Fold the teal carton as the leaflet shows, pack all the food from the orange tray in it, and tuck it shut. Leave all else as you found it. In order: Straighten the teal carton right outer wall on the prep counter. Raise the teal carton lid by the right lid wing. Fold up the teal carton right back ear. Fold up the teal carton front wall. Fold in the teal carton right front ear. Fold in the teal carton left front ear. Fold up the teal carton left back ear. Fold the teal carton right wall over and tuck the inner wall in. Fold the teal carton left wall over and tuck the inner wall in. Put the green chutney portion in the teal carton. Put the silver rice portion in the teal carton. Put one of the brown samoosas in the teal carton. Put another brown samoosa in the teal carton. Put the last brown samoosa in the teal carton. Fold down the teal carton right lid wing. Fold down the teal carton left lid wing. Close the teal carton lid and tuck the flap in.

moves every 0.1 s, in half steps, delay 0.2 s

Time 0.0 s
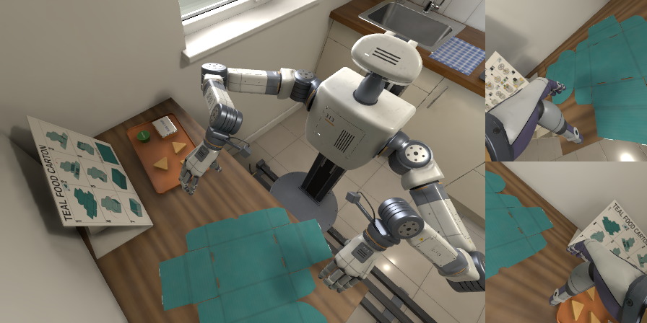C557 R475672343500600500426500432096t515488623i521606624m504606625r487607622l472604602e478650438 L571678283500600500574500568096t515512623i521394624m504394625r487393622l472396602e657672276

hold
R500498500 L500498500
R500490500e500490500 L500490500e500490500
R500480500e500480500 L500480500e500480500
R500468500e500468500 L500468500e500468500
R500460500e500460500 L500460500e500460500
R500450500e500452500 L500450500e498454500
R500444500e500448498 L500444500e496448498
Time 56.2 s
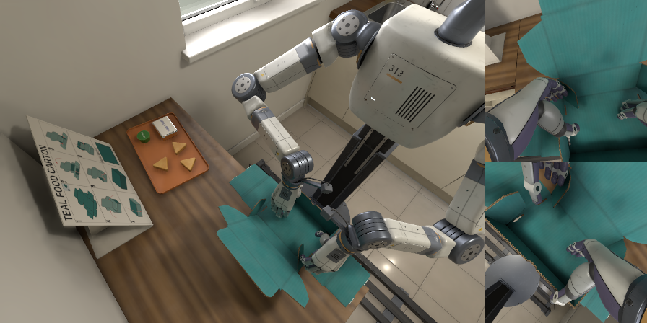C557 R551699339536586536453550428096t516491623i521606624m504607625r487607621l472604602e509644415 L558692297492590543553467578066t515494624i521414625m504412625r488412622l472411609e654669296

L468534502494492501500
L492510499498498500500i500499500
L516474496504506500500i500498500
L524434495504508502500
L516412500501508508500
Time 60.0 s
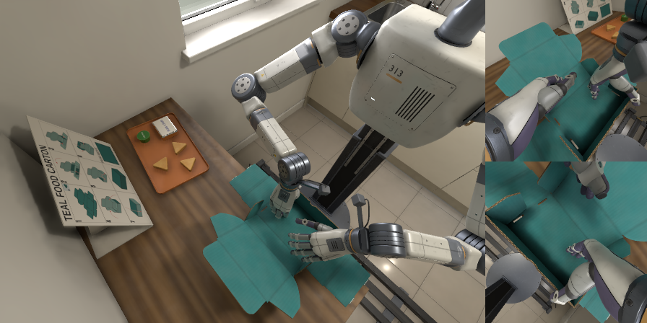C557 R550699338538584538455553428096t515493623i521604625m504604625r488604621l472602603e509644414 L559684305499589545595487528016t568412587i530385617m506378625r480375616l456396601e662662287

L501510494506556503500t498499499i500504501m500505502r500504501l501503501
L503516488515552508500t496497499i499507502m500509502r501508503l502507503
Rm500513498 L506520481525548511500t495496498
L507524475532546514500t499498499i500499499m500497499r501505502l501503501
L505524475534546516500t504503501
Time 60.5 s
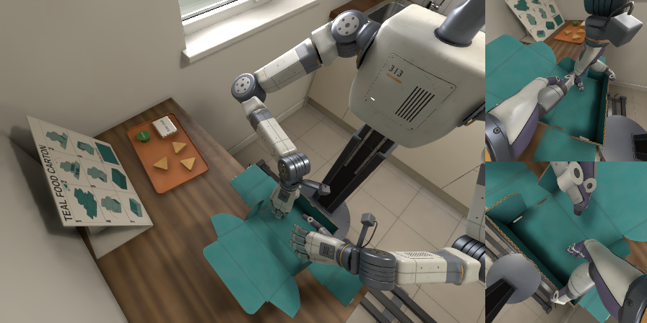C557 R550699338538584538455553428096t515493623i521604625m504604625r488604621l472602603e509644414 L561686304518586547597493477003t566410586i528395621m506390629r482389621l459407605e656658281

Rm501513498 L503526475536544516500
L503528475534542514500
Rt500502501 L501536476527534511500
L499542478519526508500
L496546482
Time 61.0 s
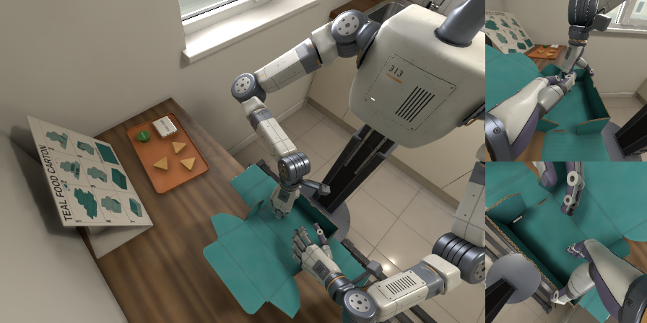C557 R550699338538584538455553428096t515493623i521604625m504604625r488604621l472602603e509644414 L564691299528573562581516444009t568412586i529392620m506385627r482392622l459408605e644658282

L499542488500506504500
L510528503491500509500
L522512518486500514500
L529502527486500514500
L530504529489500511500
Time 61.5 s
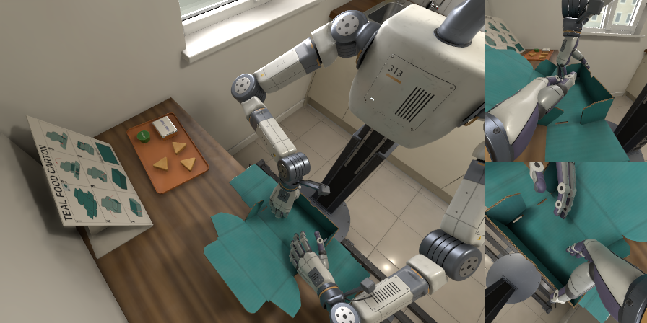C557 R550699338538584538455553428096t515492623i521604625m504603625r488604621l472602603e509644414 L564699297529573562575523438009t569412586i529392620m506385627r482392622l459408605e636657284

L527508525493500505500
L527510523494502501500
L529510523494504497500
L531512523495506493500
L530514519493508489500
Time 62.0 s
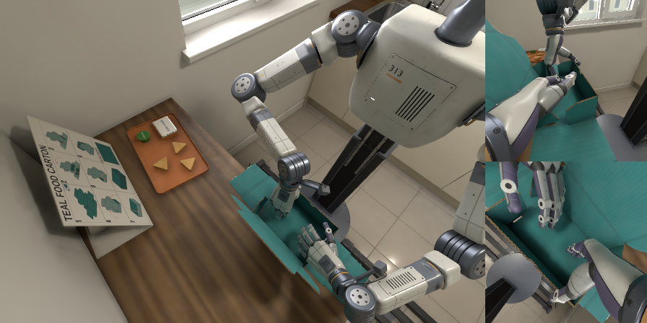C557 R550699338538584538455553428096t515492623i521604625m504604625r488604621l472602603e509644414 L571700302524580555573523435009t569412586i529392620m506385627r482392622l459408605e649661285

L528516515493510489500
L523516511491514491500
Rm500512498 L519516504489516493500
L510518497489514495500
L505520493491510495500
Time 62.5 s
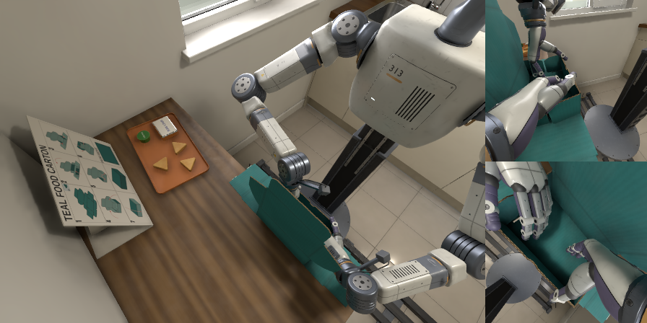C557 R550699338538584538455553428096t515492623i521604625m504604625r488604621l472602603e509644414 L579703307532583545567513427009t569412586i529392620m506385627r482392622l459408605e655661285

L503524494491508495500
L504526496493506495500
L504524496497504494500
Rt499503500
Rm501511499
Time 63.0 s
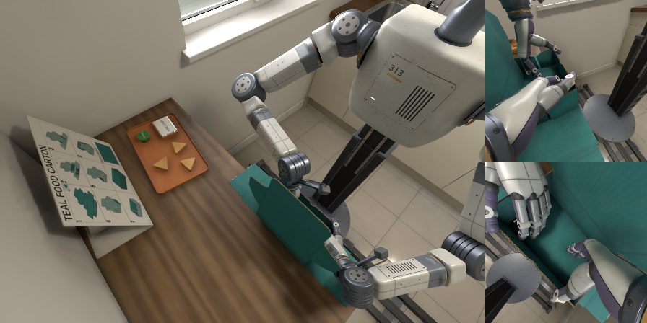C557 R550699338538584538455553428096t515492623i521604625m504605625r488604621l472602603e509644414 L580705305535588534561506421009t569412586i529392620m506385627r482392622l459408605e653660284

hold
Lt498501502
Rm501510499 Lt498501503
Rt499502501
Rt499501501
Rt500502501 Lt498501503
R498510502504498496500t500500499i500502499m501513498r500503500l500502499 Lt497501503
R500492504501496494500 Lt497501504
R498466504497492488500m501513498
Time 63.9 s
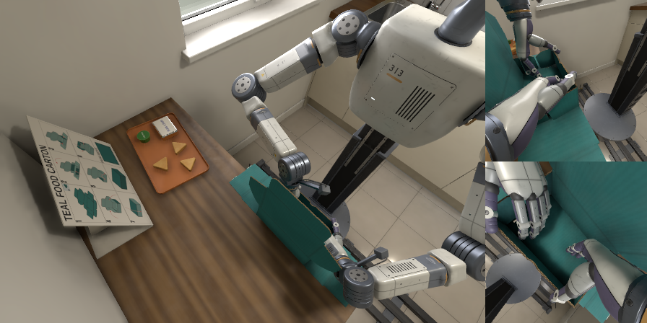C557 R550699338538584538455553428096t515492624i521604625m504604625r488604621l472602603e509644414 L580705305534588533561506421008t570412585i529392620m506385627r482392622l459408605e653660284

R492438499489484475500t500498501
R484422498480476464500t500497501m499494501 Lt497501503
R476422503473470461500t500496500m499490502
R474436515470466465500m499491502
R470462538468462471500 Lt496501503
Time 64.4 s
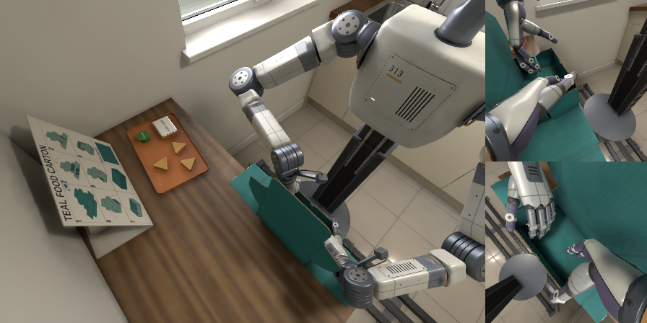C557 R550691339543582537466553422096t515491624i521602626m505617623r487607621l472604602e507641419 L579705305534588533560507421009t570413586i529392620m506385627r482392622l459408605e653660284

R469484558469458477500 Lt495500503
R466500572468456482500
R467504576468456484500 Lt495500504
R465508581468456484500
R467508578468456484500e512482569
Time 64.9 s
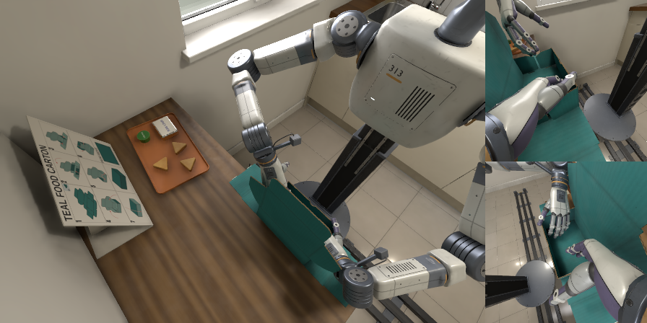C557 R543679349552579532510532406096t515488623i521602626m504607626r487607621l472604602e505636438 L579705305534588533560507421009t570413586i529392620m506385627r482392622l459408605e653660284

R467508578468456484500e511482559 Lt494500503
R467508578468456484500e512484547
R465508579466454484500
R468508570470460485500
R479506543481474490500 Lt495499503
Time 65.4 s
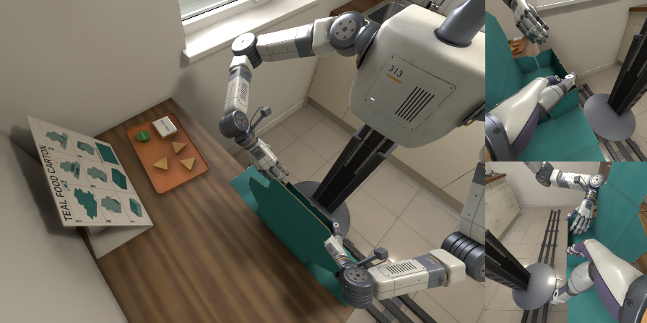C557 R536681369552581529546502411096t515488623i521602626m504607626r487607621l472604602e509632455 L579705305535588534560507421009t569413587i529392620m506385627r482392622l459408605e653660284

hold
R496502498
Lt495500503
hold
hold
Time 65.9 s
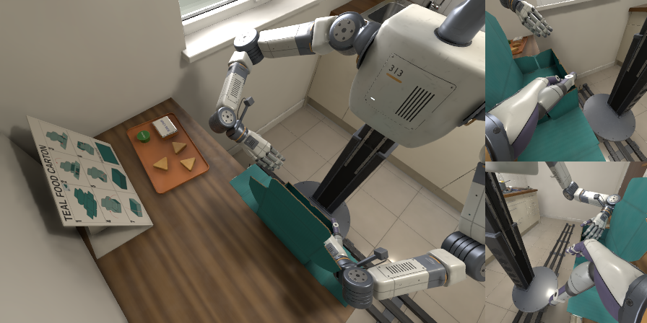C557 R532681379552581526562485423096t515488623i521602626m504607626r487607621l472604602e510631459 L579705305535588534560507420009t568412587i529392620m506385627r482392622l459408605e653660284

hold
R495502495
hold
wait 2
R497524512489516505500t500506502i500496500m500493500r500492500l500495503 Lt496500503
R495546527475534513500t500511502i500491500m500488500r500487500l501492504
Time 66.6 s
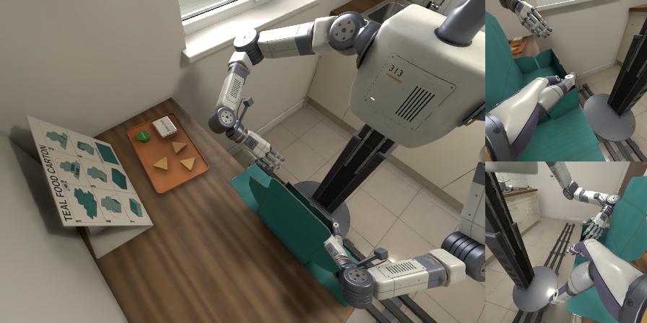C557 R531682379552581527562486423096t515488623i521602626m504607626r487607621l472604602e510631459 L579705305535588534560507420009t568412587i529392620m506385627r482392622l459408605e653660284

R495562541470546518500t500511501m500489500r500488500l501492504
R496560539468546518500t500511500i500494499m500490500r500495500l500492504 L504518500
R498560536468546516500t500502499i500500499m500496500r500495500l500498501
R498560534468544516500t500503500i500498500m500496500l500497501 Lt495499503
R496556533474540515500t500503500i500499500m500499500
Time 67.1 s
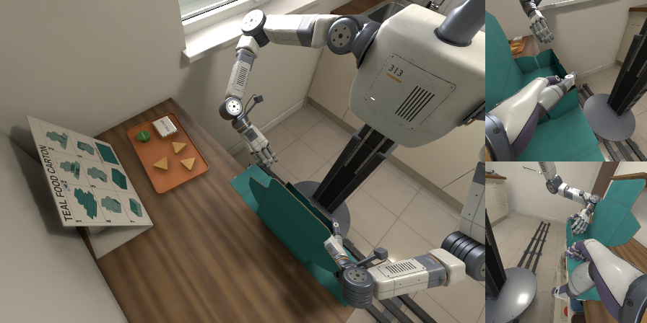C557 R531693385546589494539474412075t515502625i521591626m504592626r488594621l472593608e517623475 L579705305535587534560507421009t569413587i529392620m506385627r482392622l459408605e653660284

R495548527478532515500t500515500i500494500m500496499
R498542520481528512500t500504500i500499500m500499500 Lt496500503
R500538516481526510500t500497500l500499500e552532534 Lt493499502
R500536516483526510500e573550540 Lt493498502
R500536520483524510500l500499501e589558542 Lt495500503
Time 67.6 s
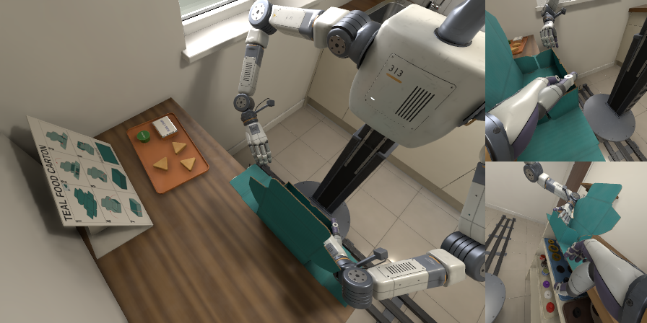C557 R530705391529589464516458410064t515510625i521588626m504589625r488590621l473592608e524617485 L579705305535587534560507420009t570413587i529392620m506385627r482392622l459408605e653660284

R498536520483526510500l500499501e599562535 Lt495500503
R499546524477532513500e636584530
R500558530472540515500l500501500e677604515
R502564534470544518500e700616487
R501564528472542515500e686610452
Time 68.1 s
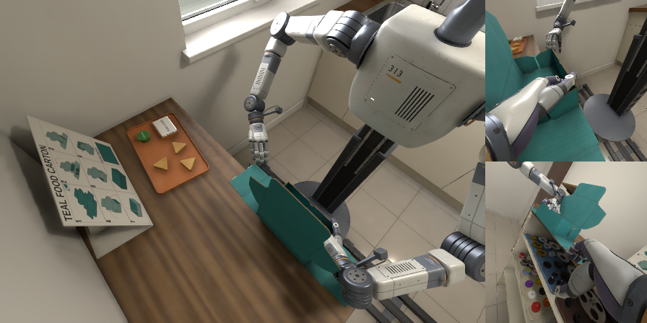C557 R529714396509582444499444417070t515505625i521589626m504589626r488590621l472590609e547631493 L579705305535587534560507420009t569413587i529392620m506385627r482392622l459408605e653660284

R502560498481528510500e627592435
R498552464e565574432
R488534445e520556443
R479520444e505542455
R476508446e498532462
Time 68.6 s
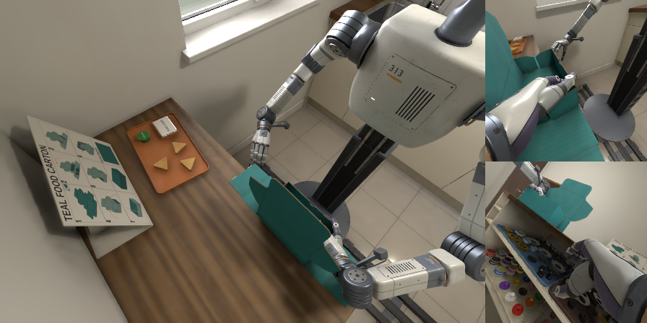C557 R528728396486572431487430430070t515504625i521589626m504589626r488590621l473591609e583656483 L579705305535587534560507420009t569413587i529392620m506385627r482392622l459408605e653660284

R474498451 Lt495499503
R480472470
R487446489502494500500
R490428501502488500500 Lt494499503
R488424501502482500500e449456548
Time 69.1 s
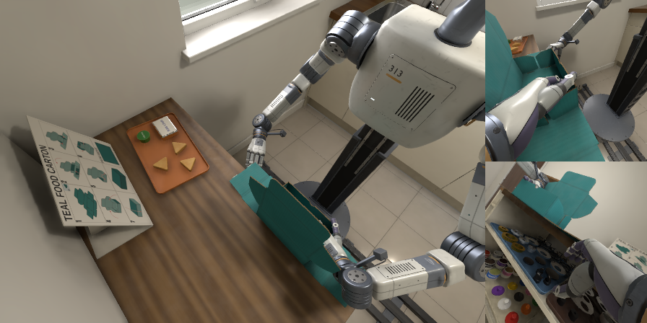C557 R524726386487572432487431429070t515504625i521589626m504589626r488590621l473591609e582663475 L579705305535587534560507421009t570412586i529392620m506385627r482392622l459408605e653660284

R488426497504476500500e431450546
R489428493506470499500e416446540
R492426487508466499500
R496428480508466499500m500501499
R503432473506468499500
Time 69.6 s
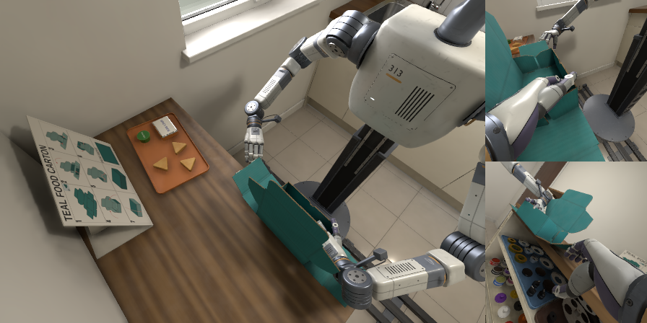C557 R522708386500574433501433426070t515504625i521589626m504589626r488590621l473591609e569652486 L579705305535587534560507421009t569412587i529392620m506385627r482392622l459408605e653660284

R506434467506468501500e418456504
R512436462506468501500m501503500e417458496 Lt493499503
R513440458506470501500e418460487
R520450451506472501500 Lt494500503
R526458447504474502500
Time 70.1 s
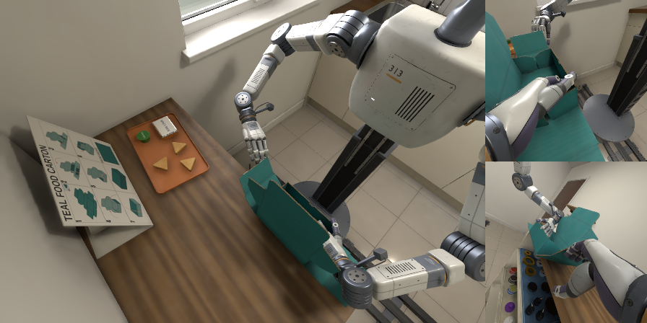C557 R523693380516578440520438425070t515504625i521589626m504589625r488590621l473591609e548640489 L580705305535587534561507421008t569412586i529392620m506385627r482392622l459408605e653660284

R529462442504476502500
R531464440504476502500
R533474438504478504500 Lt494500504
R535484438506480503500m499501501
R539490437508480503500
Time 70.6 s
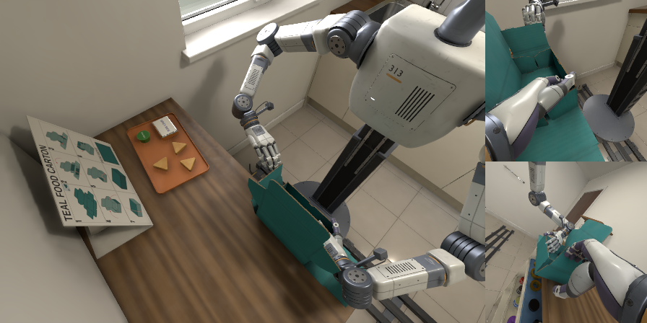C557 R531681367528581449540442429070t515504625i521589626m505590625r488590621l473591609e533637482 L580705306536587535561507421008t568412586i529392620m506385627r482392622l459408605e653660284

R541494435511480507500i500501499m499499500
R539510435518480512500
R535526439524482519500i501504500 Lt494500504
R530546450533488526500i501505500
R524552461536496530500
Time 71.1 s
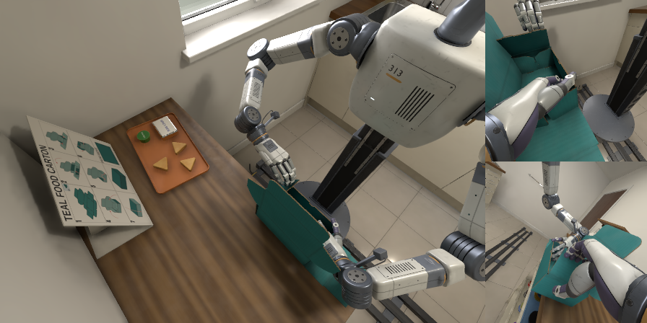C557 R540680354531587461553450432069t515504625i521586625m504589625r488590621l473591609e524644466 L580705306536587535561507421009t569412586i529392620m506385627r482392622l459408605e653660284

R512540479525500523500 Lt494500504
R503518490i499499500
Rm501500500
hold
Ri500499500m501499501
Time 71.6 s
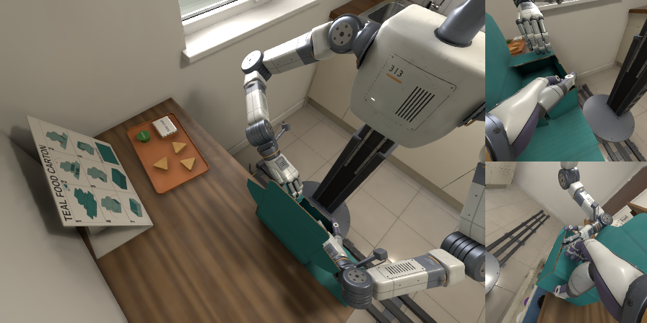C557 R545689347515597482564476427071t515504625i521591625m504590625r488590621l473591609e518648452 L580705306535587535561507421009t569412586i529392620m506385627r482392622l459408605e653660284

hold
R498508496t500510499i500488500m500488500r500488500l500488500
R498516496t500510500i500487500
R497524494502498500500t500511500m500489500r500490500l500494500
R497528492t500509500m500497500r500496500l500499500
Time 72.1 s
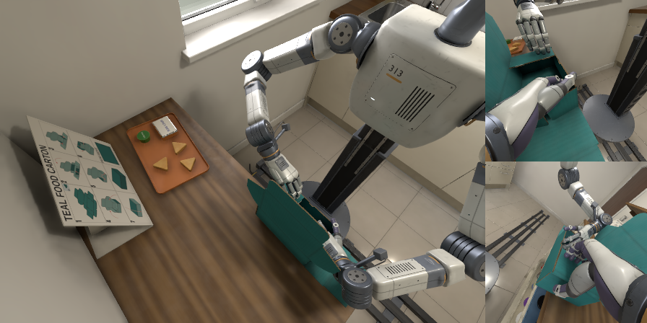C557 R545689347515597481564476427066t515507625i521586625m504588626r488587621l473587610e518648452 L580705306535587535561507421009t569412586i529392620m506385627r482392622l459408605e653660284

R497524492502498502500t501522496i500489499m500494499
R497520494507500505500t503535489i500482496m500490497r500496500l500496500 Lt494500504
R499516494509500507500t502530492i500484497m500491498
R503516492509500509500t501524494i500487497m500493499r500493500l500493500
R505514489509500509500t499511498i500496500m500499501
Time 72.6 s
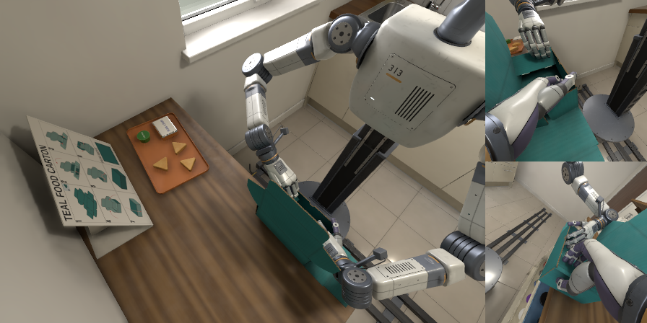C557 R544694347513598485565480426032t516525623i521569624m504572623r488575622l473577609e519649451 L580705306536587534561507421009t569413587i529392620m506385627r482392622l459408605e653660284

R505516489509500509500t499505499i500499500m500502501
R505518489509500505500t499502500i500502500m500504501 Lt493499503
R503514492t500500501i500504501m500504501 Lt493498503
Rt500499501i500504501
Rt500500501i500503501
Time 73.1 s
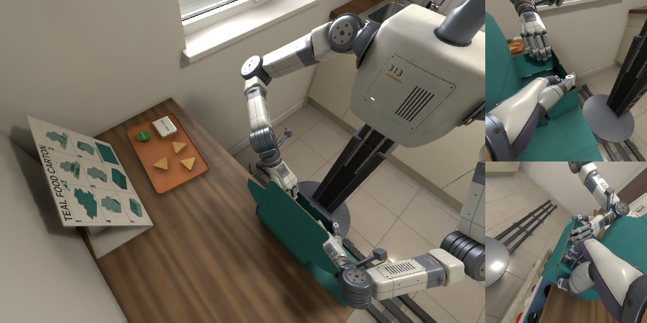C557 R544696347507599492566489425030t516524623i521568624m504571624r488569621l473572609e518650447 L579705306536587535561507421010t569413587i529392620m506385627r482392622l459408605e653660284

Rt500499500m500501500
Rm500501500
R500504496502500504500t501508499i499497500m500499500
R500506498509500509500t501510498i499496499
R498508498516500514500t501507499i500495499m500497500l500499500
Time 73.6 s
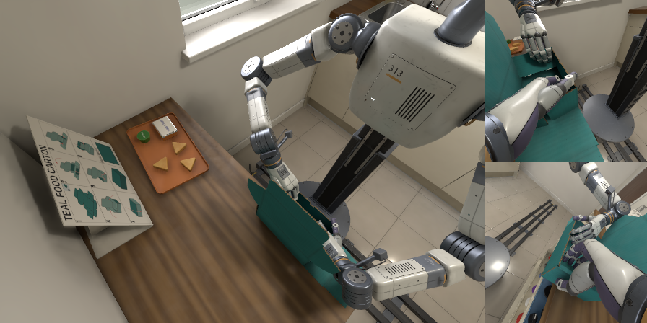C557 R544697346507599492566490425038t516521624i521573625m504574625r488569621l473572609e518650447 L580705305536587535560507421009t569413587i529392620m506385627r482392622l459408605e653660284

R498508498520500516500t501508499i500495499m500497500r500499500l500497500
R498508498516498514500t502507499i500495500
R494512501503494510500t501508499i500494500m500497500r500499500
R490514503495492507500t501510498i500494499m500497499r500499500l500498500
R489516505491490505500t501511498i500494499m500496500r500499500l500497500
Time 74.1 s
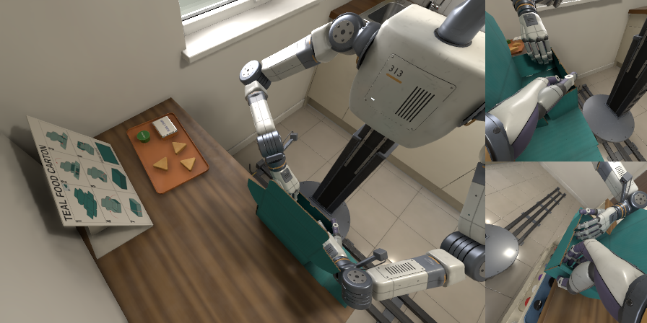C557 R544698347496600504566505425029t516526624i521569625m504571625r488569621l472569609e517651442 L580705305536587535560507421009t569413587i529392620m506385627r482392622l459408605e653660284

R488514503488490501500t501510498i500493499m500496500r500498500
R490510501485490496500t500509498i500492499m500497500l500497500 Lt493498502
R490504501483492492500t500509497i499491498m500497499r500498500l500497500
R490502499481492490500t500511497i499491498m500496499r500498500l500497500 Lt492498502
R490502497480492488500t500511497i499490497
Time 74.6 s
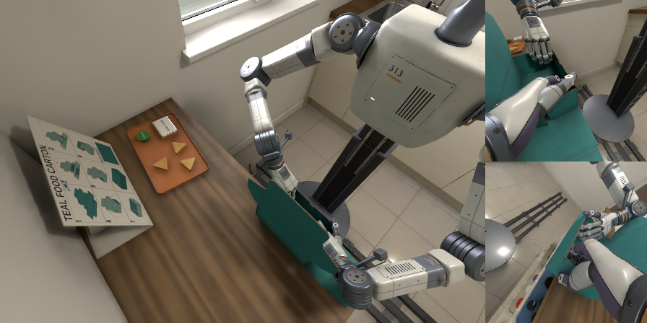C557 R542700348495600494572500431016t517534622i521564625m504565624r488566621l472565609e517650445 L580705305536587535560507421009t569412587i529392620m506385627r482392622l459408605e653660284

R492500497480492488500t500511497i500489497m500497500r500498499
R492500497483494492500t500513496i500488496m500497499r500498499l500498500
R496500496489496495500t500514495i500487496m500496499
Rt500515495i499486496l500498500
R497500494t500516494i499485495m500496499 Lt494499503
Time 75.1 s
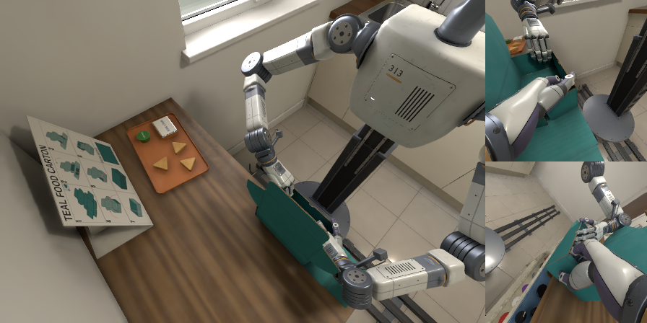C557 R541700348503598479576484437010t517537622i521562625m504561624r488563621l472562609e518648451 L580705305536587535561507421008t568412586i529392620m506385627r482392622l459408605e653660284

Rt500517493i499485494r500499500l500498500
Rt500519493i499484494m500495499
R497500494498500498500t500519492
R499498494496500496500t501520492i499486495m500497499r500499500l500499500 Lt494499504
R497496494495500493500t501521491i500485494m500496498l500499500e498496504
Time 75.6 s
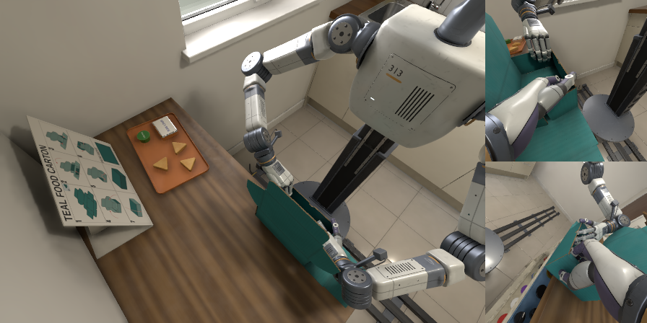C557 R541700348504598479576483437004t517539622i520558624m504558624r488562620l472559609e518648452 L579705305536587535561507421008t569412586i529392620m506385627r482392622l459408605e653660284

R497496494493500491500t501523490i500484494m500495498r500499500l500498500
R497494494493500491500t501524489i500482493r500498500 Lt491498503
R499494494493500491500t501525488m500494497 Lt489497503
R499492494493500493500t501526488i498481492m500493497r500498500 Lt490498503
Rt501527487i497480491r500498500l501498499 Lt494500503
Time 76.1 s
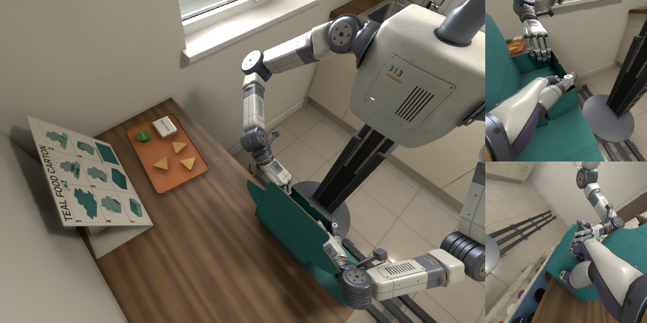C557 R541700349509596475575477438004t517540622i522558625m504558624r488561620l472557610e519648453 L579705305536587535561507421009t569412587i529392620m506385627r482392622l459408605e653660284

Rt501528486
Rt501528485i497479490r500498500l501497499 Lt494500503
Rt501530484m501493496r500498499l500498500
hold
R499496492513502490500t499524489i497483492m501494497r500499500
R497496490532504480500t499519492i497485494m500496498r500500501l500499499
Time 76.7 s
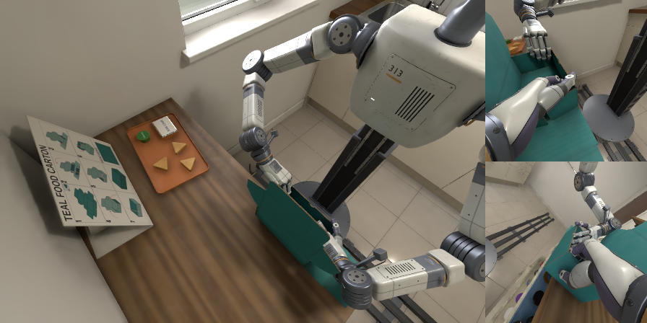C557 R541700348511596473575474439003t518540622i523558625m504557624r488557620l473557609e519648454 L579705305536587535561507421009t569413586i529392620m506385627r482392622l459408605e653660284

R497496488547506474500t498515494i498487495 Lt493499503
R497496488553506474500t499513495i499488495m500497499
R495498489555506473500t500512495m500498499r500499500
R495500491555504471500t500511496i500489496l500501500
R495500495540504479500i500490496 L504510500500500498500t492498503
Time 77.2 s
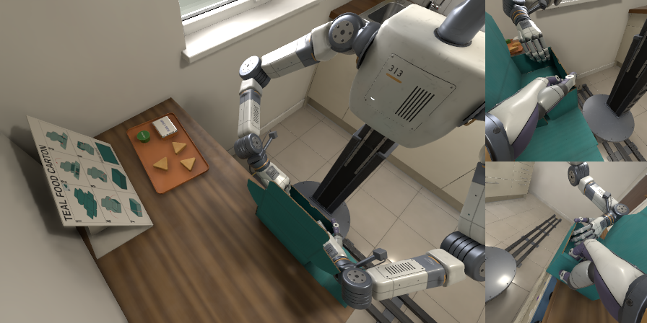C557 R541700349525597498570481431004t516538623i520558625m504557624r488557621l473557609e516649444 L579705305536587535561507421009t569413586i529392620m506385627r482392622l459408605e653660284

R498498496t501510497m500499500l499501500 L504500502498500502500
Ri500491497l500500501 L504498502498500502500
L502498502t493498503
Rm500497500l500499500
Ri499490496l500498499 Lt497499501
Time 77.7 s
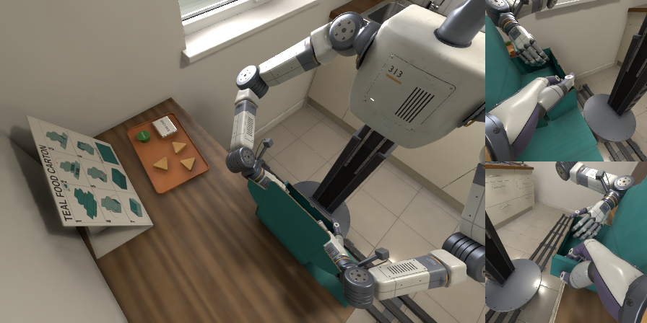C557 R541699348538590523566491425005t515538623i521557625m504558624r488557621l472558609e514650433 L580704306534588534560508420008t565412588i528392620m506385627r482392622l459408605e654660284

R498508500t502511496 Lt498500501i502499501
R500518502 L500504500498500500500t499500501
R500526502 Lt499500501
R500528502502500500500 L500504500t500500501
R500536502 Lt500500499i503499499
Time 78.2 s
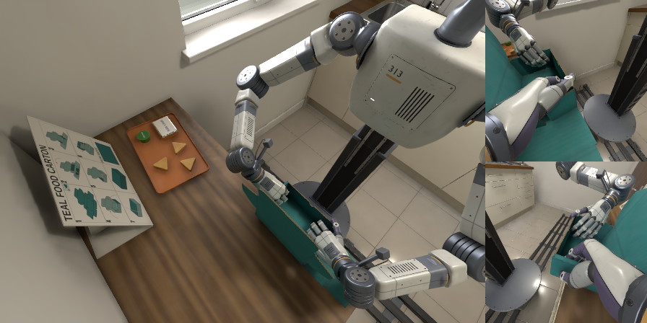C557 R541700348538590523566491425005t516537623i521557625m504557625r488557621l473557609e514650433 L580704306534588534560508420008t565412588i528392621m506385627r482392622l459408605e654660284

R500538502 Lt499499500
R500540504
R503540506i500494498 Lt499500500
R503542508 Lt495497500
R503544508 Lt496498500i502500500
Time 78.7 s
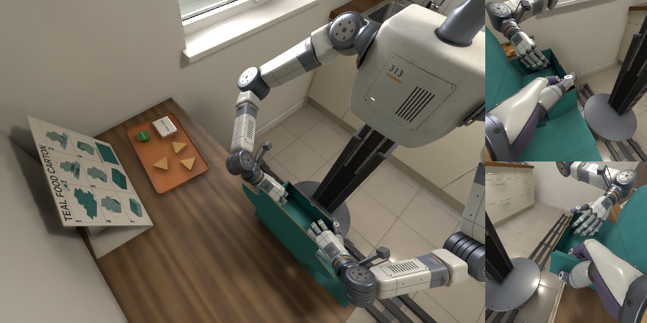C557 R541703348537590522566491426005t519537623i521556624m504557625r488557621l472556609e515651432 L580704306533588533560507420009t568412588i529392620m506385627r482392622l459408605e654660284

R503548510 Lt499500501i502501500
R503552512
R503552512t496513496
Lt498500500
hold
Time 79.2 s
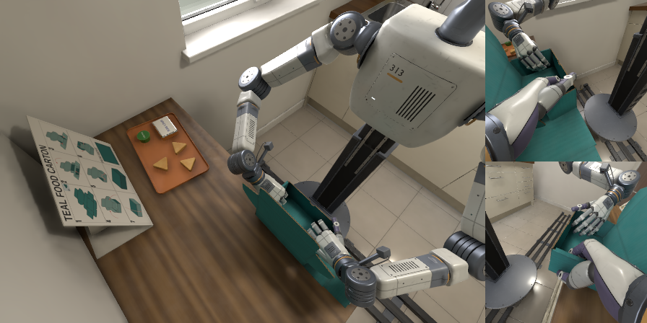C557 R540705347533592519567491426005t521536623i522556624m504556624r488557621l471556609e515651433 L580704306533588533560507421009t567412588i529392620m506385627r482392622l459408605e654660284

Lt499500500
Lt500501500i503501500
hold
L496506498t501501500
L498508498t499499500
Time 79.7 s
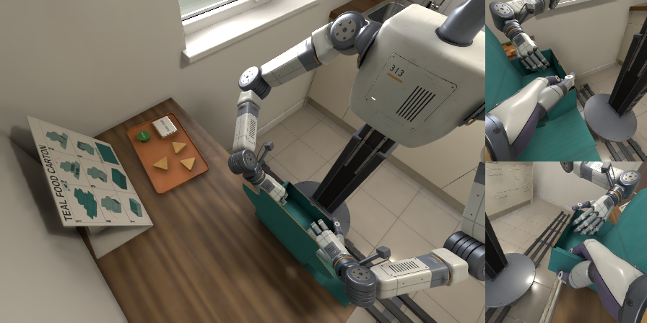C557 R540705347532593518567491427005t521536624i522556624m504556624r488557621l470556609e515652433 L580704306533588533560507421009t567412587i529392620m506385627r482392622l459408605e654660284

L498510498t499499500
L498510498
Lt499500501i502502501
hold
Lt499500501
